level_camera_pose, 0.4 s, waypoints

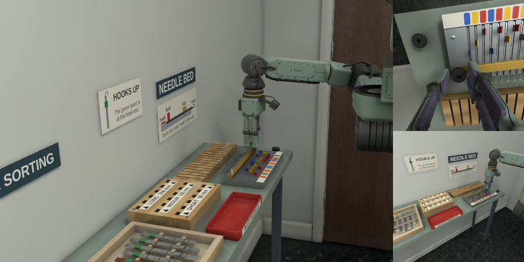R 173 464 1468, 0 100 0, -48 0 -88, 31. Base. Camera 523, -1 28 96, 100 3 0
R543616617500600500452500412031 B500500500

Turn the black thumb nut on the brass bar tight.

R543616617500600500483500402000
